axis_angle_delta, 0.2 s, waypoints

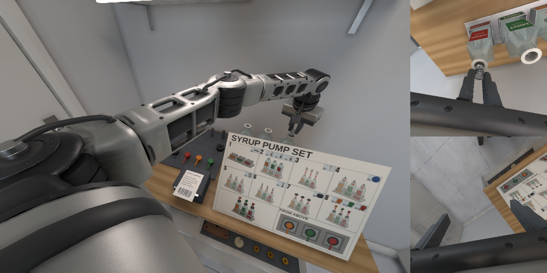R 371 -284 432, 0 0 -100, 0 100 0, 110. L 673 114 216, 29 -4 -95, 13 99 0, 15. Base. Head 44 40. Camera 101 60 547, 55 54 -64, 70 -71 0

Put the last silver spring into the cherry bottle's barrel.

right position: 0.0 0.1 0.0
left position: 0.0 0.0 -1.0; rotation: 0.19 -0.07 0.98 0.7; gripper: 1.0
base: 0.0 0.0 0.0
head: -0.2 0.0
